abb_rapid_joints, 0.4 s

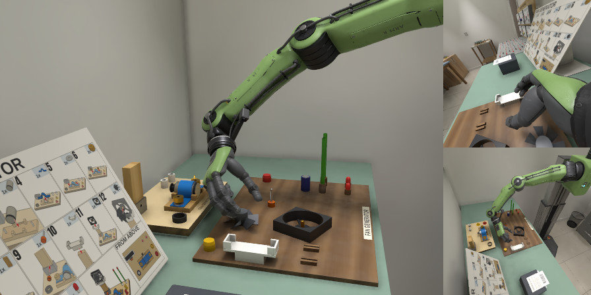R joints -46 70 45 68 117, 220 -582 91, 21 71 -67, 94 -33 -6, 60, tips 15 10 125, 23 84 125, 7 84 125, -10 40 66. Torso joints 809. Base. Camera 961 -309 428, -88 -38 -27, -39 92 -3
MoveAbsJ [-46.2,69.9,45.2,68.0,116.6], vmax, fine, tool0;
g_MoveTo 59.5;
Set_thumb [15.2,9.5,124.5];
Set_index [23.4,84.1,125.3];
Set_middle [6.8,84.1,125.1];
Set_ring [-9.8,40.0,66.0];
Set_torso [808.7];
Set_base [0.0,0.0,0.0];

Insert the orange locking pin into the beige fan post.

MoveAbsJ [-45.6,69.0,45.8,69.1,115.2], vmax, fine, tool0;
g_MoveTo 59.6;
Set_thumb [15.2,9.0,124.5];
Set_middle [6.7,84.4,125.1];
Set_ring [-9.8,39.9,65.9];
Set_base [-0.2,0.0,0.0];
